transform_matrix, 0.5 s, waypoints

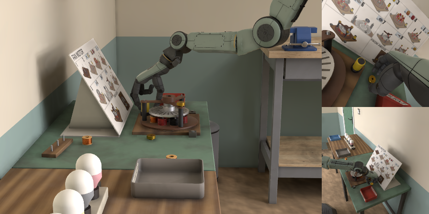R 648 -259 33, 0 0 -100, 100 -9 0, 37, tips 19 28 149, 30 84 150, 8 84 150, -13 48 80. Base. Camera 529 1663 511, 4 -97 -25, -100 -4 -1
matrix: 0.086 0.996 -0.002 0.648 0.996 -0.086 -0.001 -0.259 -0.001 -0.002 -1.000 0.033; gripper: 0.037; thumb: 0.019 0.028 0.149; index: 0.030 0.084 0.150; middle: 0.008 0.084 0.150; ring: -0.013 0.048 0.080
base: 0.000 0.000 0.000

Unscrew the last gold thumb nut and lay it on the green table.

matrix: 0.104 0.995 0.002 0.639 0.995 -0.104 -0.003 -0.240 -0.003 0.002 -1.000 0.126; gripper: 0.038; thumb: 0.019 0.028 0.148
